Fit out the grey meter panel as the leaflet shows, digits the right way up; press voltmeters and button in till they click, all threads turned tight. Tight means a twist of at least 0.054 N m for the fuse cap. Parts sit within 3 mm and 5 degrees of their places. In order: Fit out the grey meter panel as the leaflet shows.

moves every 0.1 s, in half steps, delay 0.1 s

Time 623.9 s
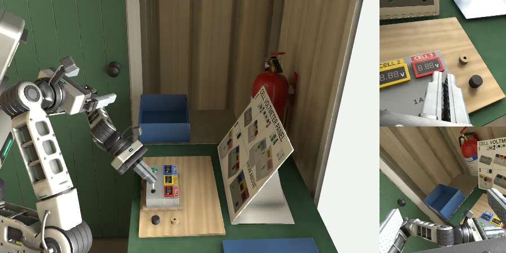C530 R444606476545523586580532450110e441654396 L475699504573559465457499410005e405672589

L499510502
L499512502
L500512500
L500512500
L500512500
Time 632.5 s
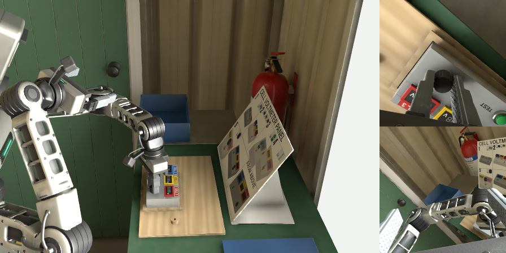C530 R444606476545523586580532450110e441654396 L474707505500600500461500592022e427659560

L498502499500620500500
L500502500500620500500
L500502500502614501500
L500502500500572500500
L500502500500526500500
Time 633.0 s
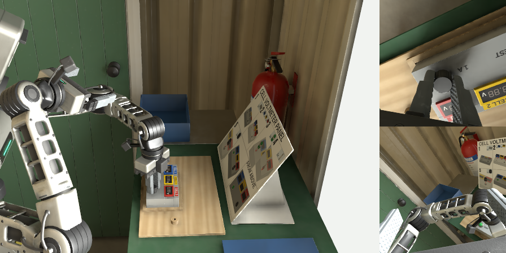C530 R444606476545523586580532450110e441654396 L474707505500600500560500580022e427658560

hold
L500502500500500500500
hold
L500502500500500500510
hold
L500500500500498500500
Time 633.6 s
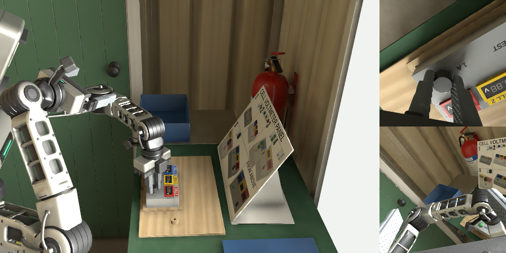C530 R444606476545523586580532450110e441654396 L474708505500600500564500576032e427658560

hold
L500498500500490500500
L502498501500450500500
L502498499500406500500
L502500499500384500500
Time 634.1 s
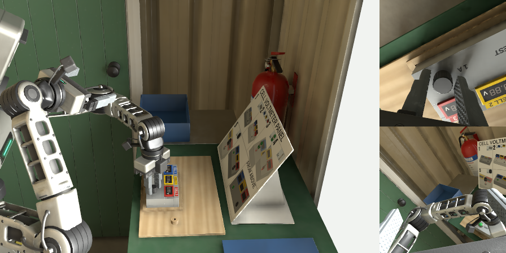C530 R444606476545523586580532450110e441654396 L474707505500600500552500585032e427658560

L500500500500380500500
L500500500500378500500
L500500500500378500500
L500502500500378500500
L500502500500378500500
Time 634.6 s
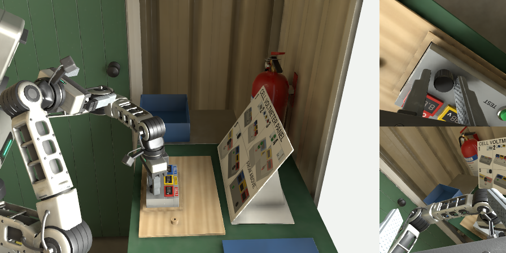C530 R444606476545523586580532450110e441654396 L474707505500600500448500585032e427659559

L500500500498378499500
L500500500498380499500
L500500500500380500500
L500500500500378500500
L500500500500378500500
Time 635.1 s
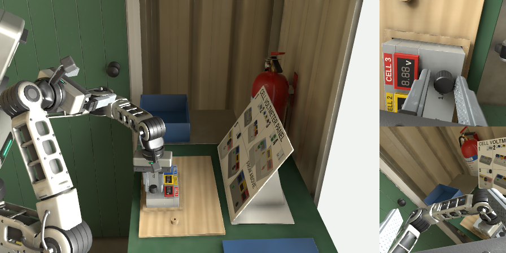C530 R444606476545523586580532450110e441654396 L474708505500600500400500502032e427660559

L500500500500378500500e498514499
L500500500500378500500
L498500499500378500500
L500500500500380500500
L500500500500380500500
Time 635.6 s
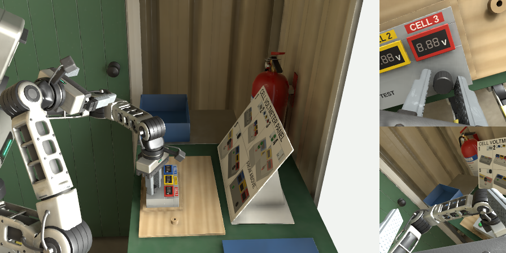C530 R444606476545523586580532450110e441654396 L474707505500600500465500406032e427662559

L500500500500378500500
L500500500500378500500
L500500500500378500500
L500500500500386500486
L500500500500428500500
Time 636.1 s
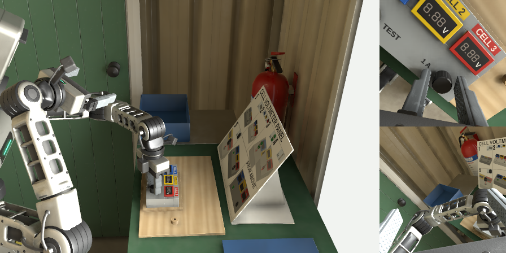C530 R444606476545523586580532450110e441654396 L474707505500600500568500427032e427664559

hold
L501500498500496500500
L501500498500508500494
L501500498500550500500
L500500500500596500500
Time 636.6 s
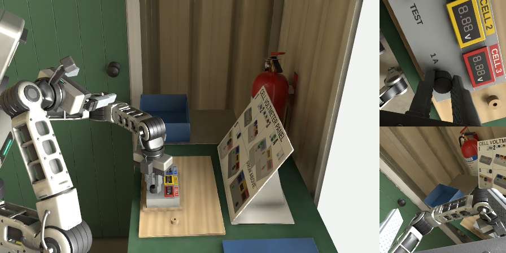C530 R444606476545523586580532450110e441654396 L474707505500600500587500451022e427664558

L500500500500618500500
L500500500500622500500
L500500500500622500500
L500500500500622500500
L500500500500622500500
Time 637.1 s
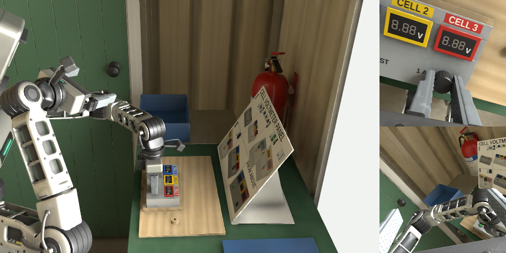C530 R444606476545523586580532450110e441654396 L474707505500600500505500400022e427662559

L500500500500622500500
L499500502500622500500
L499500502500622500500
L499500502501622498500
L500500500501622498500
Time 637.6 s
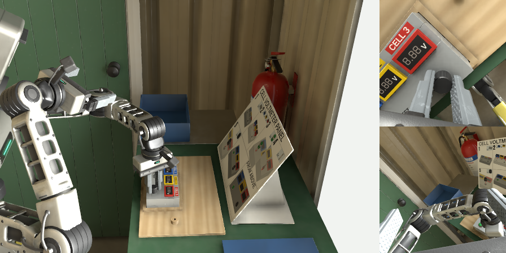C530 R444606476545523586580532450110e441654396 L474707505500600500412500452022e427661559

L499500502502622501500
L501500502502622501500
L502500501501622498500
L502500501500622500500
L502500501500622500500
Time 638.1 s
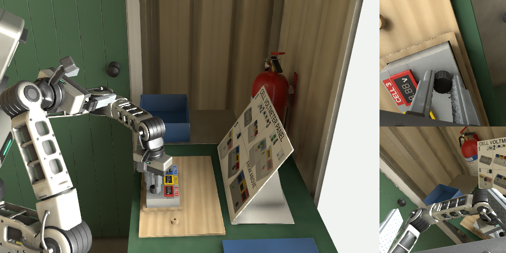C530 R444606476545523586580532450110e441654396 L474708505500600500419500558022e427659559

L502502501501622498500
L502500501501622498500
L502500501500622500500
L502500501500622500500
L502502499501614498500
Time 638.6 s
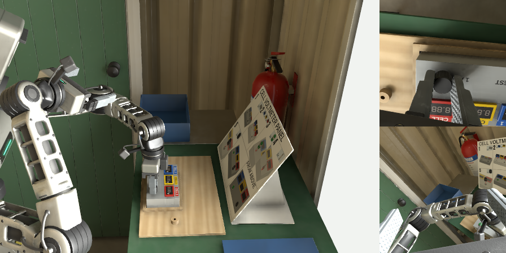C530 R444606476545523586580532450110e441654396 L474708505500600500506500600022e427658560

L502500499501572498500
L502500499500528500500
hold
hold
L501500498501498498510
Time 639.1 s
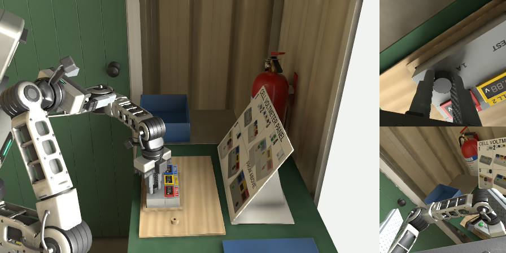C530 R444606476545523586580532450110e441654396 L474708505500600500566500575022e427658560

L501500498501498498509
L501500498500500500500
L500500500
L500500500500492500500
L500500500500450500500
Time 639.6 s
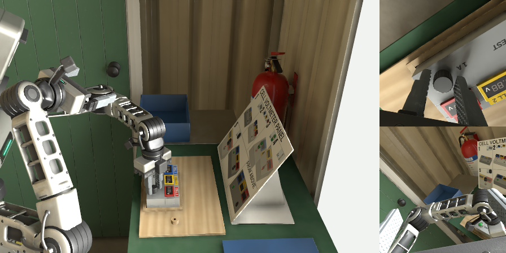C530 R444606476545523586580532450110e441654396 L474708505500600500566500575031e427658560

L500500500500404500500
L500500500500382500500
L500500500498378499500
L500500500498378499500
L500502500500378500500
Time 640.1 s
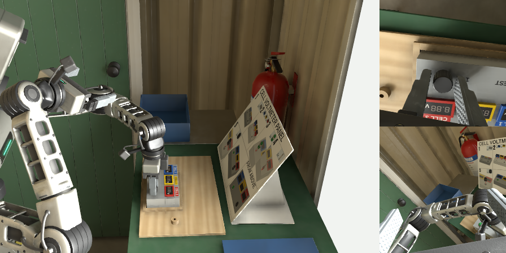C530 R444606476545523586580532450110e441654396 L474708505500600500503500600031e427658560

L500502500500378500500
L500500500500378500500
L500500500500378500500
L500500500500378500500
L500500500498378499500
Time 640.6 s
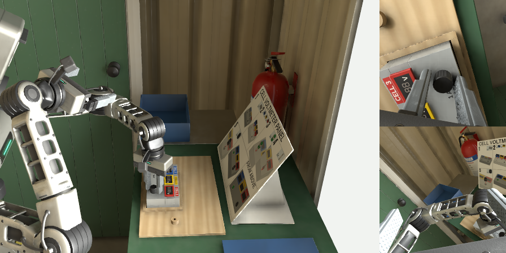C530 R444606476545523586580532450110e441654396 L474708505500600500407500536031e427659559

L500500500498378499500e500510500
L500500500500378500500
L500500500500378500500
L500500500500378500500
L498500499500378500500
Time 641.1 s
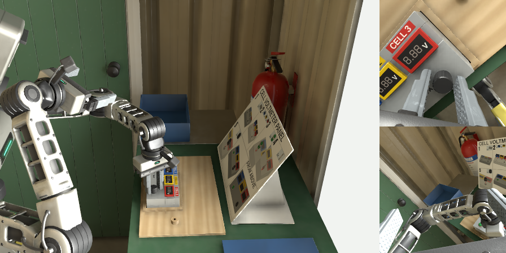C530 R444606476545523586580532450110e441654396 L474708505500600500427500432031e427661559

L498500499500378500500
L500500500500378500500
L500500500500378500500
L500500500500386500487
L500500500500428500500
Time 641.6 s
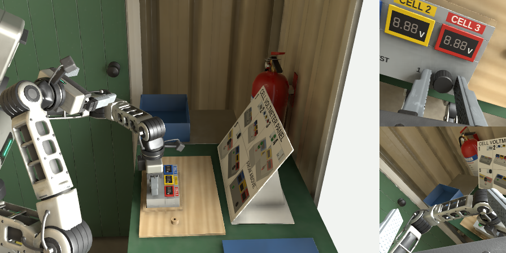C530 R444606476545523586580532450110e441654396 L474708505500600500530500405031e427662559

L500500500500472500500
hold
L500500500500510500494
L500500500500552500500
L500500500500594500500
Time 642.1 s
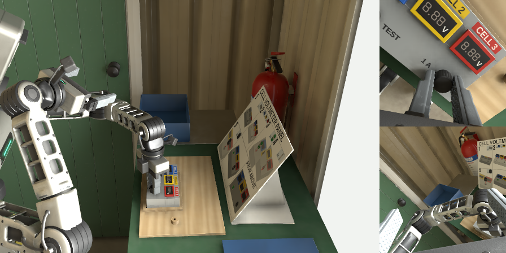C530 R444606476545523586580532450110e441654396 L474708505500600500557500418022e427663559

L500500500500616500500
L500500500500622500500
L500500500500622500500
L500500500500622500500
L501500498500622500500
